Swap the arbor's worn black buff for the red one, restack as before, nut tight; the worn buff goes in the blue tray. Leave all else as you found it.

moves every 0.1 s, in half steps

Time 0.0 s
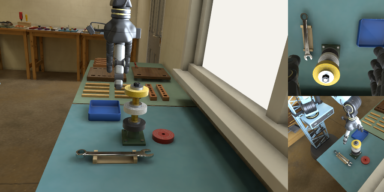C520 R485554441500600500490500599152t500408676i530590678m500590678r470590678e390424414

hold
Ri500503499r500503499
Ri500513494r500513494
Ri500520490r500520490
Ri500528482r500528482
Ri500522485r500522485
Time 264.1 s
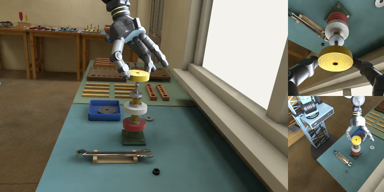C520 R500549437534588468569500572071t500451676i530613666m500544678r470612666e391424416

hold
hold
R501508501
R503516503
R503520503
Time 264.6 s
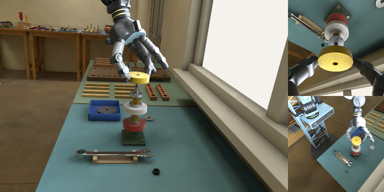C520 R500551437534588467570500572071t500451676i530613666m500544678r470612666e393424416

R501516501
R499512501
R500512500
hold
hold
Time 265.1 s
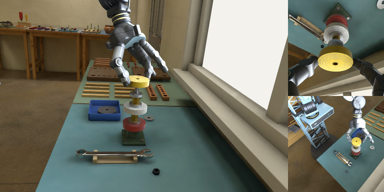C520 R500554437534588467570500572071t500451676i530613666m500544678r470612666e395425416

hold
R499504501
R500508500
R500510500
R501508501
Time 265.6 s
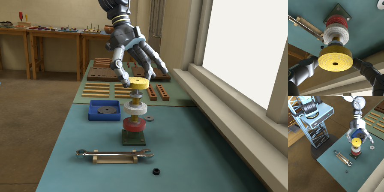C520 R500556438534588467570500572071t500451676i530613666m500544678r470612666e395426416

R500504500
R499502499
hold
R497500497
R499500499
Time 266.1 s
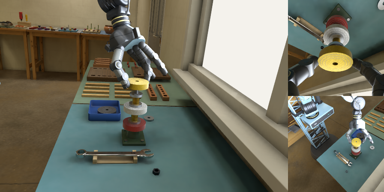C520 R500556437534588467570500572070t500451676i530613666m500544678r470612666e395426416

R500500500
R503502503
hold
hold
R499500499
hold
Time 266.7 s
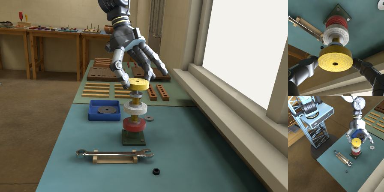C520 R500556438534588467570500572070t500451676i530613666m500544678r470612666e396426416

R499502499
hold
hold
hold
R500510500
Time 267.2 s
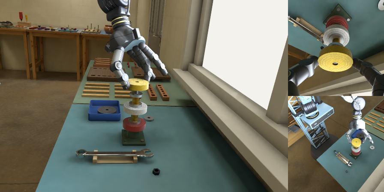C520 R500557437534588467570500572070t500451676i530613666m500544678r470612666e396426416

R500520500
R500528500
R500524500
R500516500
hold
